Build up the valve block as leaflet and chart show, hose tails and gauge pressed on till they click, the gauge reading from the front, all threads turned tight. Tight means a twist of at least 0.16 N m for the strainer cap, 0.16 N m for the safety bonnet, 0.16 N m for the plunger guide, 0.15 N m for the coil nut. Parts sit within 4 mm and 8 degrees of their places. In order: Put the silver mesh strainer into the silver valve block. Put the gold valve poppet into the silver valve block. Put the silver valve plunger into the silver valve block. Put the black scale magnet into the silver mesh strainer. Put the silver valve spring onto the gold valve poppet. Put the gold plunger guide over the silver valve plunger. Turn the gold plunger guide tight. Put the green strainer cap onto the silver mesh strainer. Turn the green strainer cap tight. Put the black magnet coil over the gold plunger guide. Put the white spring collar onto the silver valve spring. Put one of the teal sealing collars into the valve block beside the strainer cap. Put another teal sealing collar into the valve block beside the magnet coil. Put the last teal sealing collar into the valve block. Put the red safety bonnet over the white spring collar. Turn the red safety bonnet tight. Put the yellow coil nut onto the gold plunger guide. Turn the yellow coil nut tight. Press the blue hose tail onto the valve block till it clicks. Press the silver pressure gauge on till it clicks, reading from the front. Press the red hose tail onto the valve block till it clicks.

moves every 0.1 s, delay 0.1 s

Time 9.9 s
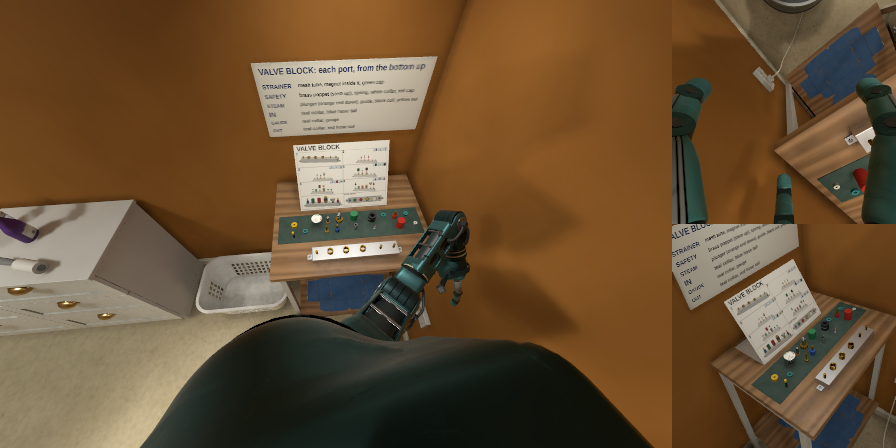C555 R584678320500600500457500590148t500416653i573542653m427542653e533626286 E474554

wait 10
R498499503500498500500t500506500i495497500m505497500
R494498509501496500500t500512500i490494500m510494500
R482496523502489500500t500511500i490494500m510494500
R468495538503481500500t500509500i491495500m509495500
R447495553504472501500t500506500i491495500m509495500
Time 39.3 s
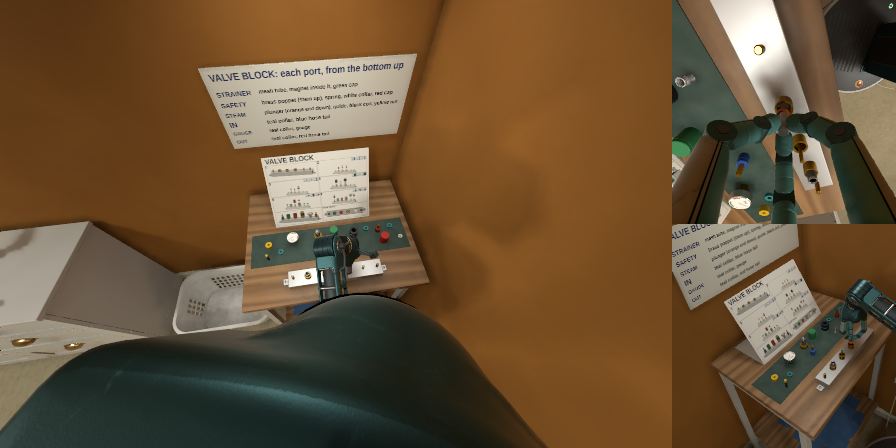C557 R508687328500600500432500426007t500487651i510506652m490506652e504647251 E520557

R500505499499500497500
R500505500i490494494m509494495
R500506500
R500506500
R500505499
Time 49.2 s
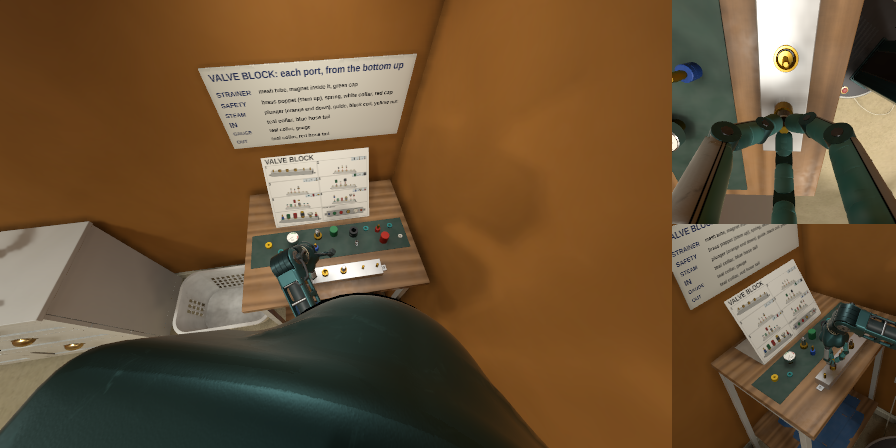C557 R475691323500600500466500406006t500489652i509505653m489506652e501647250 E520557

hold
R500501500
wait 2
Rt500502499i496498498m503498499
Rt500501500i499499500m501499500
Rt500499500i501500500m499500500
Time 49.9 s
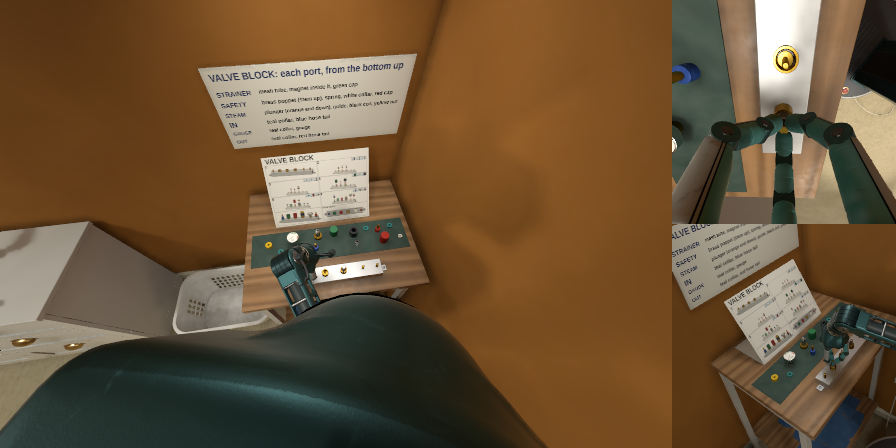C557 R475692323500600500466500406006t500489652i509505653m489506652e501647250 E520557

Rt500499500i501501500m499501500
Rt500498500i502501500m498501500
Rt500497500i502501500m498501500
Rt500496500i504502500m497502500
Rm498501500
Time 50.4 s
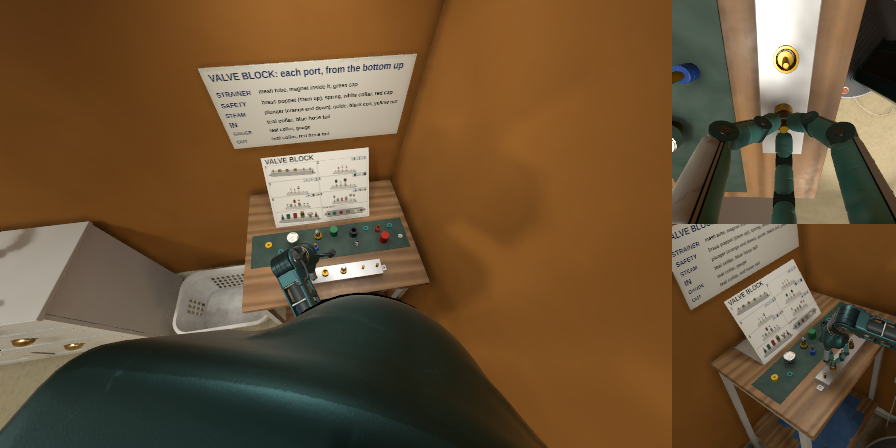C557 R475692323500600500466500406010t500487653i511506653m487507652e501647249 E520557

Ri503502500m499500500
Rt500499500
R500498500
R501492501
R503484503500501500500t500496500i503502500m497502500
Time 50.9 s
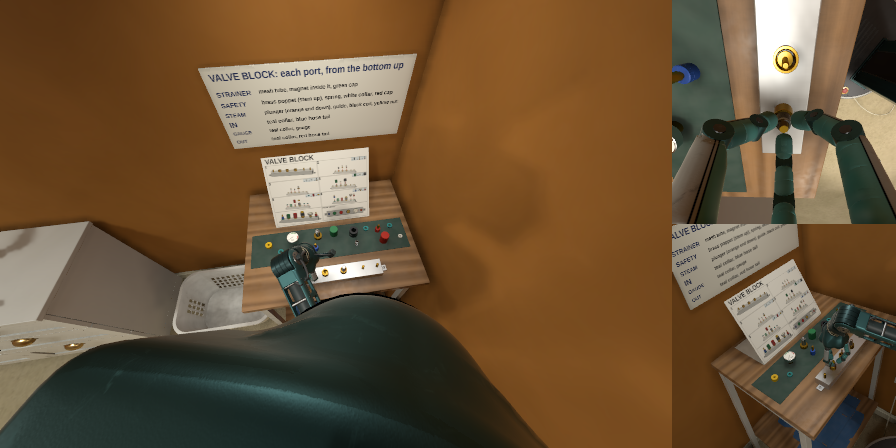C557 R475692323500600500466500406017t500483653i515509653m486508652e501647249 E520557

R511472509500503500500t500495500m496502500
R521467517500506500500t500496500
R535474528499510500500
R546486537499514499500
R552497542500515499500
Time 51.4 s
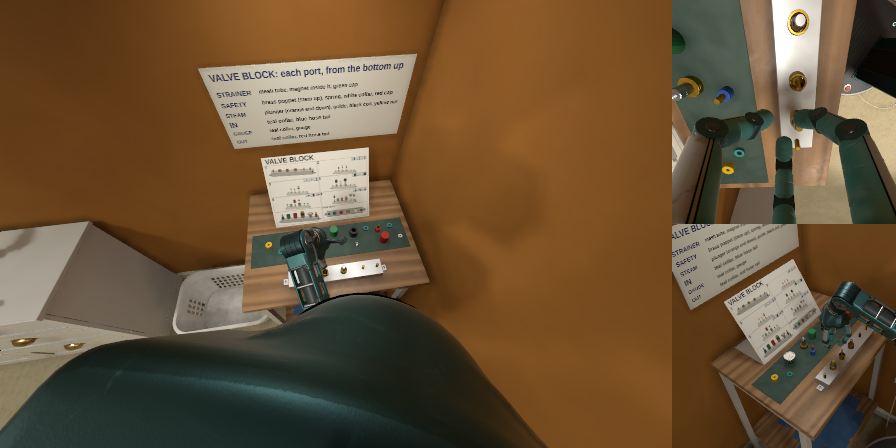C557 R484680330499600500459500409025t500479653i518510653m482510652e500647256 E520557

R554506543500516499500
R555518544500516499500
R553529542501516499500
R548538537501514499500
R538537529501511499500
